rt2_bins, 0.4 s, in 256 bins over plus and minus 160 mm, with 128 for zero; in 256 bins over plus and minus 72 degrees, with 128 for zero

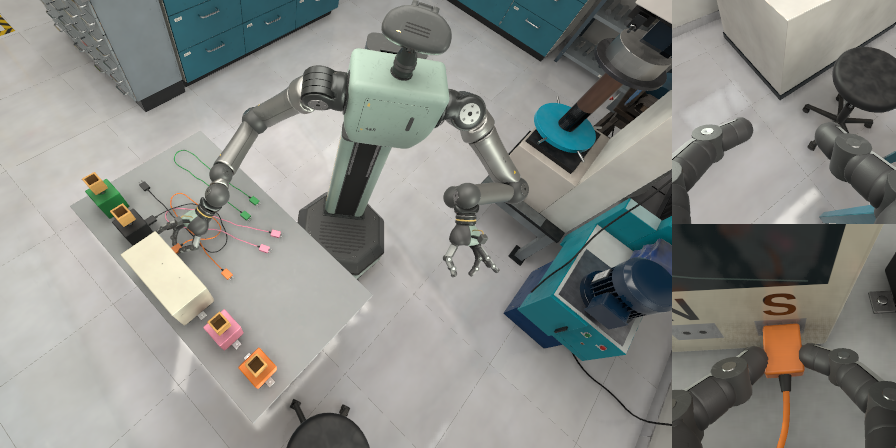R 489 -653 50, 57 -53 -63, -65 -76 6, 18, tips 0 -19 143, 23 78 145, 0 17 146, -23 88 141. L 556 265 257, 81 12 -57, 15 -99 1, 39, tips 0 29 145, 23 -98 133, 0 -27 146, -23 -102 129. Base. Camera 950 -244 1220, -46 10 -88, -6 99 14

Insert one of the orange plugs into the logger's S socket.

0 125 131 129 128 128 128 214 128 113 135 128 128 128 128 152 141 128 128 128 128 128 128 128 128 128 175 128 128 128 128 128 128 128 128 128 128 128 128 128 128 128
